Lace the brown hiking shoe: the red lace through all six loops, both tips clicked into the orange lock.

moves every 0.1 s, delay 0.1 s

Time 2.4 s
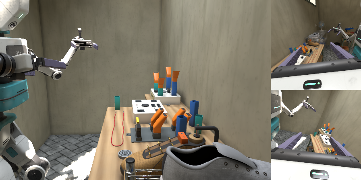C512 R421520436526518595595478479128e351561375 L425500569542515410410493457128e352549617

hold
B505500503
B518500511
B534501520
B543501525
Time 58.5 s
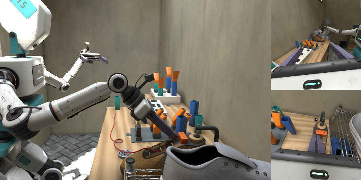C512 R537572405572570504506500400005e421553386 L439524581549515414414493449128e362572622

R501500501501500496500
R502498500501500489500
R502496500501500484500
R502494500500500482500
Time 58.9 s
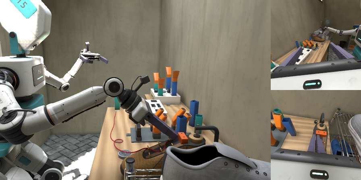C512 R538572405581559504505500400005e415556382 L439524581549515414414493449128e362572622

R501492501500500483500
R501490501501500484500
R498486503500496491500
R493477508497488500500
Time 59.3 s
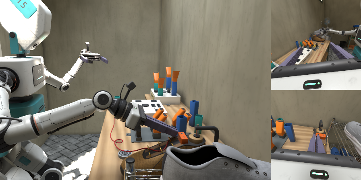C512 R538567405592540507508500400005e407558377 L439524581549515414414493449128e362572622

R487469516495482506500
R482468527494478509500
R479468534493477509500
R477468536493476509500
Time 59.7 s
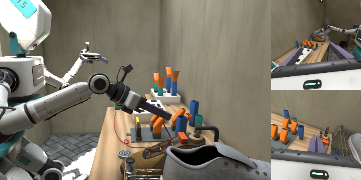C512 R529551418579552532542492410005e410550376 L439524581549515414414493449128e362572622

R476468536493476509500
R477468536493476509500
R477468535493476509500
R476467534493477510500
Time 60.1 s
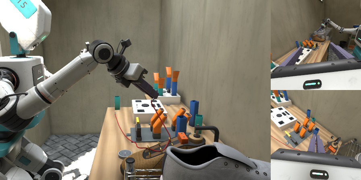C512 R519539431559564549570491429005e422541384 L439524581549515414414493449128e362572622

R475467534493477510500
R475467533493477509500
R476472530493477508500
R478480527493478508500e514458534
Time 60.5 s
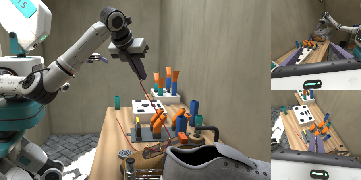C512 R506524447526578558593497463005e433525400 L439524581549515414414493449128e362572622

R483496520492479506500e508466527
R490516509492481502500e504486514
R497535501494482500500
R500547496494482500500
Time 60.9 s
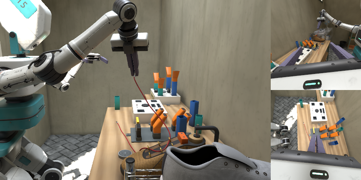C512 R502530451509584554599497489005e436517408 L439524581549515414414493449128e362572622

R502551495493482499500
R502552495493483498500
R502552494493483499500
R502552493493483499500
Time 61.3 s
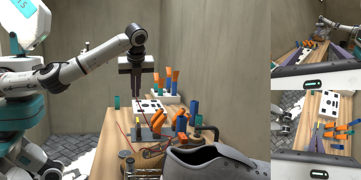C512 R503556448495589545598496520005e438525410 L439524581549515414414493449128e362572622

R502551494493482498500
R503551494493482498500
R503551494493483498500
R503551494493483498500
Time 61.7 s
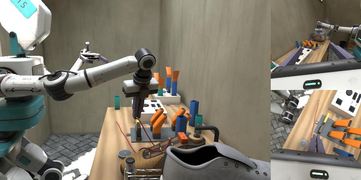C512 R505579445487594533589496546005e440532414 L439524581549515414414493449128e362572622

R503550494493483498500
R503547495493484498500
R501541497495486499500
R498532500496489499500
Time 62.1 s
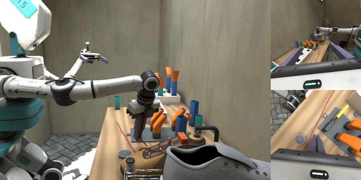C512 R505597444483596522577499564005e442538421 L439524581549515414414493449128e362572622

R498521501497494499500
R499509501
R500502501500500500511
hold
